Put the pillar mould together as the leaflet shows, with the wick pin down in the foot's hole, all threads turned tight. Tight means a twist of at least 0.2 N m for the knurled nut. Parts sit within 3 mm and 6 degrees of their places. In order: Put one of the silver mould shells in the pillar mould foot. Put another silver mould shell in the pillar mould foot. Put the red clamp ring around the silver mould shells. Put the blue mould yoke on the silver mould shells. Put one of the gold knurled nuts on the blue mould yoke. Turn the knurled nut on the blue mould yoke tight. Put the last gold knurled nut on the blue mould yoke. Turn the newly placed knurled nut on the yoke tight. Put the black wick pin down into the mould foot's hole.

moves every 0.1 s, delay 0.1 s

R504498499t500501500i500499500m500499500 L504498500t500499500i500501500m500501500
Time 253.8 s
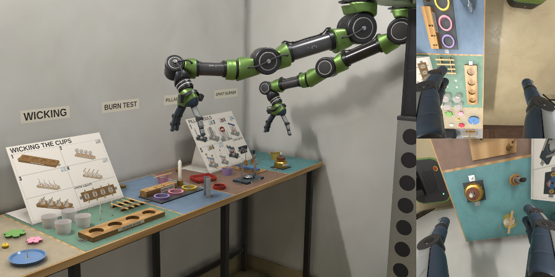C511 R594612879500600500429500570126t500425646i512574647m488574647e650526846 L480577688500600500571500430126t500575645i512426647m488426647e554515711

R500496501500496503500t500509500i500491500m500491500 L503502505500503500500t500491500i500509500m500509500
R493493505500490508500t500512500i500488500m500488500 L502509511501507501500t500488500i500512500m500512500
R485488511501481514500t500511500i500489500m500489500 L501519523502513501500t500489500i500511500m500511500
R477482516502471520500t500510499i500490499m500490499 L500529533503519502500t500489500i500511500m500511500
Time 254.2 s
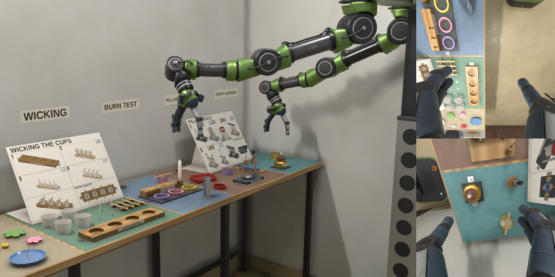C511 R592611880496600500425497566112t500435646i512564647m488564647e650527846 L479579690500600501568500427113t500566646i512436647m488436647e554515711

R474475519503461524500t500511500i500489500m500489500 L501538544504525502500t500489500i500511500m500511500
R475468520504453525500t500511500i500489500m500489500 L503545551504531502500t500489500i500511500m500511500
R481462519507447523500t500512500i500488500m500488500 L507549557504535502500t500489500i500511500m500511500
R489458516509444520500t500511500i500489500m500489500 L511551559504537502500t500489500i500511500m500511500
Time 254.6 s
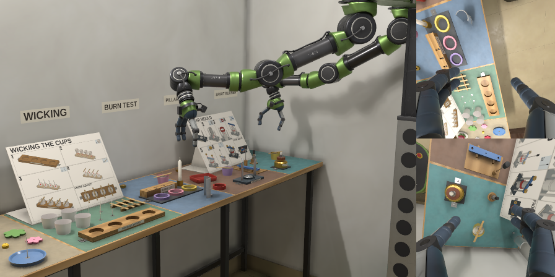C511 R583603886471596496408474529087t500447646i512551647m488551647e654533845 L479591704499600505545505411088t500553646i512448647m488448647e558526718

R500455514511442515500t500511500i500489500m500489500 L516550560503539502500t500489500i500511500m500511500
R511453513513442511500t500511500i500488500m500488500 L521550559502540502500t500489500i500511500m500511500
R524453513515442505500t500512500i500488500m500488500 L526548559501541502500t500489500i500512500m500512500
R536453513518442500500t500512500i500488500m500488500 L531547557500542502500t500488500i500512500m500512500
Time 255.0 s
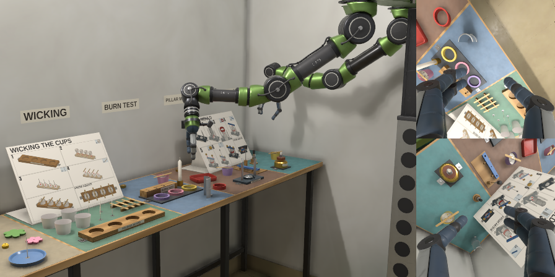C511 R582589891461591485415458467061t500460646i512538647m488538647e658541844 L484608723501600508503508400062t500540646i512461647m488461647e568542727

R547452514520443494500t500512500i500488500m500488500 L533543553499541502500t500488500i500512500m500512500
R557451515521445489500t500513500i500488500m500488500 L534538547498538502500t500487500i500513500m500513500
R562453516521451484500t500513500i500487500m500487500 L530530538497532502500t500487500i500513500m500513500
R562457515520458482500t500502499i500498499m500498499 L525522528497525501500t500493500i500506500m500506500
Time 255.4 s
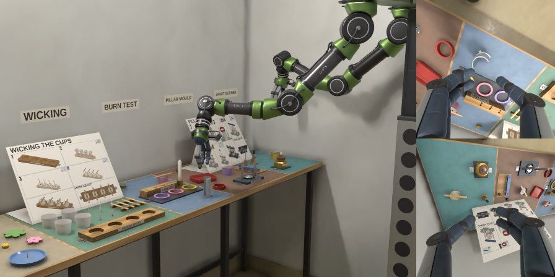C511 R596574895477596485451475416032t500475646i512524647m488524647e664548841 L494622740503600506460507409033t500526646i512475647m488475647e583557733

R554465512516468483500t500509497i500493498m500493498 L517514518498517501500t500491497i500507498m500507498
R543474509512478486500t500505500i500495500m500495500 L510507510t500495500i500505500m500505500
R528483506508486491500t500508498i500494499m500494499 Lt500492497i500506498m500506498
R516492503504493495500t500514495i500489497m500489497 Lt500486494i500511496m500511496
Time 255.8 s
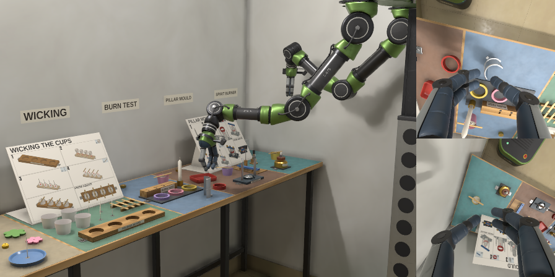C511 R613563899497600498481497402017t500483645i512517646m488517646e669553839 L499627745503600503443504418016t500516645i512483646m488483646e591563735

R507496501t500500501i500499501m500499501 Lt500498499i500502499m500502499
Rt500503499i500497499m500497499 Lt500494498i500505499m500505499
Rt500494503i500503502m500503502 Lt500508504i500495503m500495503
Rt500495502i500502501m500502501 Lt500500501i500501501m500501501
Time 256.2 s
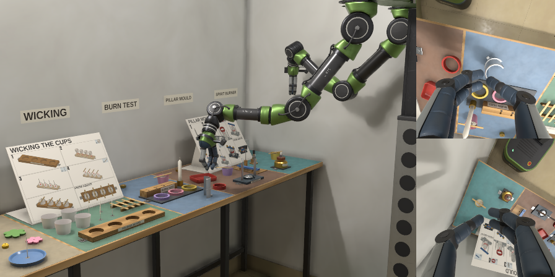C511 R616562900500600500485500401007t500489643i512512645m488512645e670554838 L499627746503600503443504418003t500509642i512489644m488489644e592563735

Rt500495502 Lt500507503i500496502m500496502
hold
hold
hold
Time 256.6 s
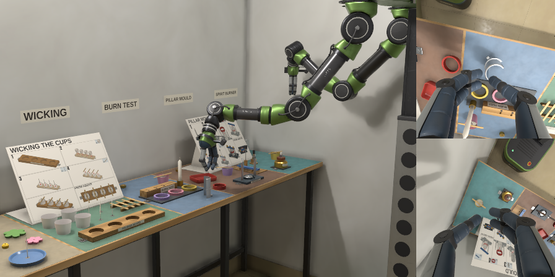C511 R616562900500600500485500401013t500484645i512514647m488514647e670554838 L499627746503600503443504418012t500515645i512486646m488486646e592563735

hold
R503499500 L502498500
L503498500
L503498500
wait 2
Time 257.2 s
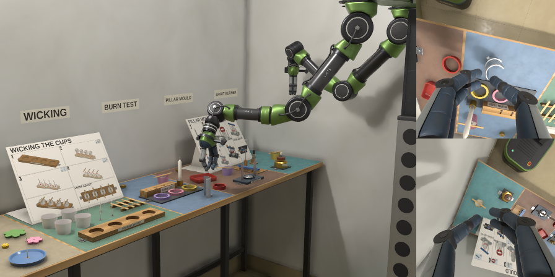C511 R616562900500600500485500401014t500484645i512514647m488514647e670554838 L500627746503600503443504418013t500516645i512485647m488485647e592563735

L501500500
L501507501
L500515501
L500523501
L500527501
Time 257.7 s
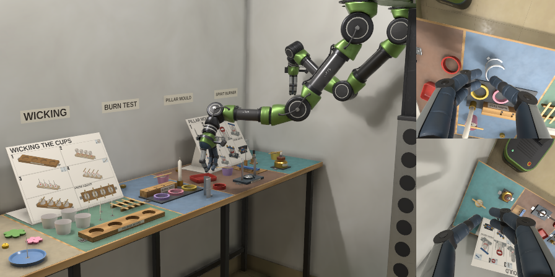C511 R616562900500600500485500401014t500484645i512514647m488514647e670554838 L500629746503600503443504418013t500516645i512485647m488485647e591563735

L500525501
L501520500
hold
hold
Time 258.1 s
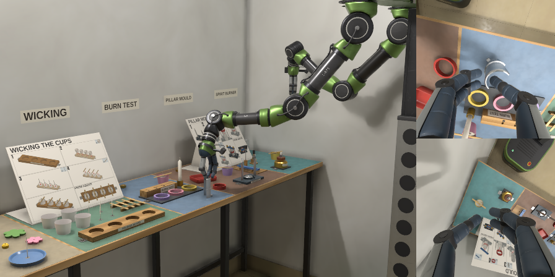C511 R616562900500600500485500401014t500484645i512514647m488514647e670554838 L499637746503600503443504418013t500516645i512485647m488485647e589561736

hold
L502499500
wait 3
Lt500496500i500505500m500505500
hold
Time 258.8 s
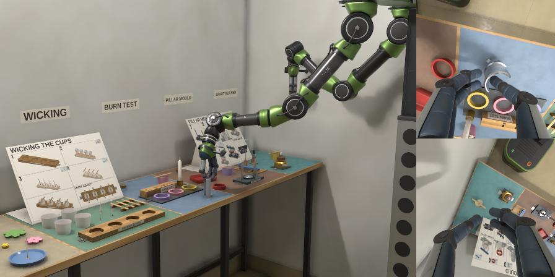C511 R616562900500600500485500401014t500484645i512514647m488514647e670554838 L499638746503600503443504418013t500516645i512485647m488485647e589561736

Lt500495500i500505500m500505500
Lt500495500i500505500m500505500
Lt500495500i500505500m500505500
Lt500495500i500505500m500505500
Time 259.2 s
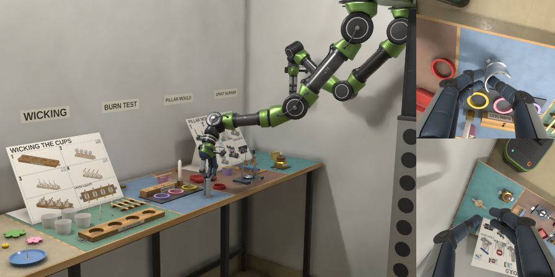C511 R616562900500600500485500401014t500484645i512514647m488514647e670554838 L499638746503600503443504418003t500511645i512490647m488490647e589561736

Lt500499500i500501500m500501500
Lt500496498i500504498m500504498
Lt500491495i500507496m500507496
Lt500488493i500509495m500509495
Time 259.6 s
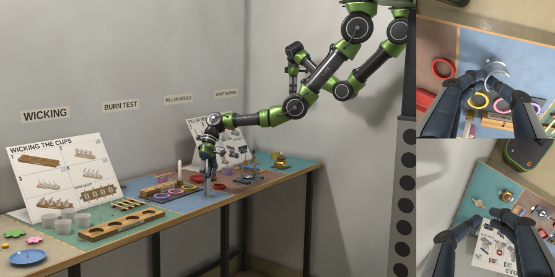C511 R616562900500600500485500401014t500484645i512514647m488514647e670554838 L499638746503600503443504418000t500509646i512493647m488493647e589561736

Lt500489494
Lt500489495i500510496m500509496
L501497500
L501490500
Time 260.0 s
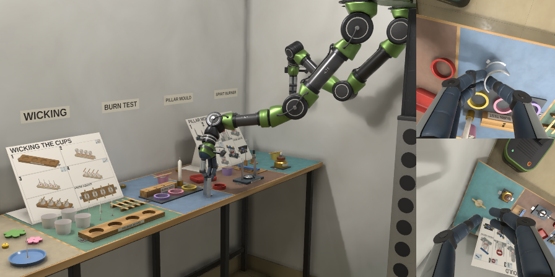C511 R616562900500600500485500401014t500484645i512514647m488514647e670554838 L499639746503600503443504418000t500507644i512494646m488494646e589561736

L501480500
L502466500
L502455500
L502449500
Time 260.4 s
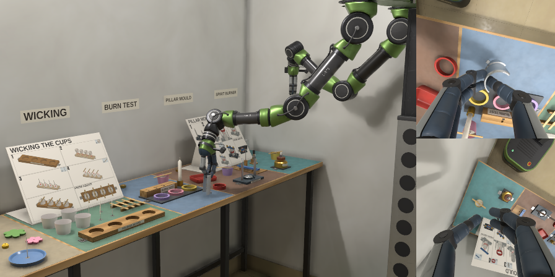C511 R616562900500600500485500401014t500484645i512514647m488514647e670554838 L499634746502600503443504418000t500507644i512494646m488494646e590562736

L502450500
L502457500
L501467500
L501479500
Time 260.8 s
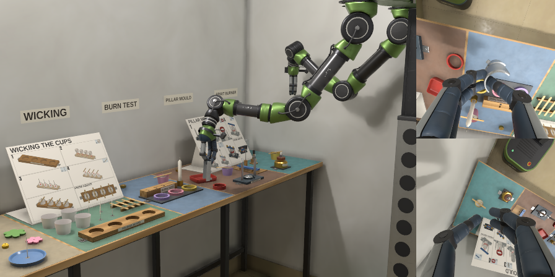C511 R616562900500600500485500401014t500484645i512514647m488514647e670554838 L499619746502600503443504418000t500507644i512494646m488494646e592563735

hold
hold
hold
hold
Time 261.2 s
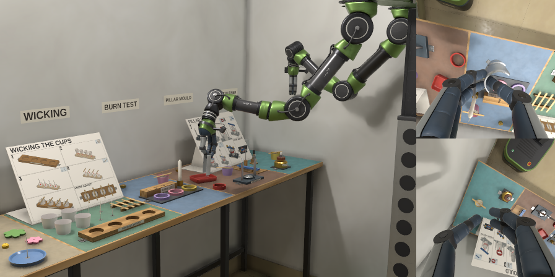C511 R616562900500600500485500401014t500484645i512514647m488514647e670554838 L499614746503600503443504418000t500507644i512494646m488494646e591563735

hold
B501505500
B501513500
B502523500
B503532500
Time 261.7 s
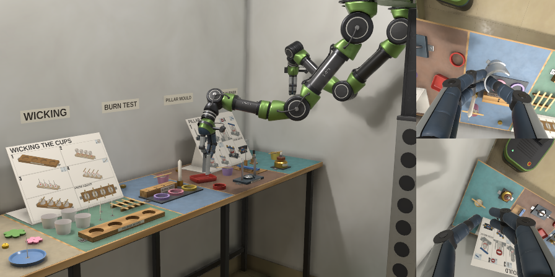C511 R615562899500600500485500401014t500484645i512514647m488514647e668554837 L498613745502600503443504418000t500507644i512494646m488494646e589563734

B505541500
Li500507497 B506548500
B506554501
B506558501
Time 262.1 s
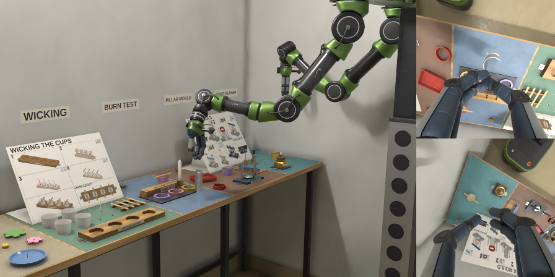C511 R602562888500600500485500401014t500484645i512514647m488514647e655554827 L485613734502600503443504418000t500503643i512497645m488497645e576562724

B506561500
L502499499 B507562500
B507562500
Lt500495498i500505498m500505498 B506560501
